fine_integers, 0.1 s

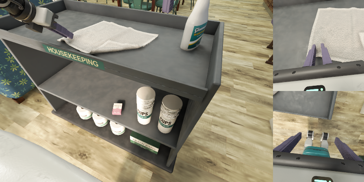R 372 21 1088, 0 0 -100, 0 -100 0, 128. L 536 557 889, 70 7 -71, 10 -100 0, 19. Camera 142 35 1140, 62 30 -72, 43 -90 0
37203,2134,108825,-31407,8,-7,12800,53625,55654,88864,-28639,-1411,-11834,1911

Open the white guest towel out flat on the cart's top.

37198,2131,108828,-31409,7,-5,12800,53603,55842,90489,-28648,-1433,-11810,3389
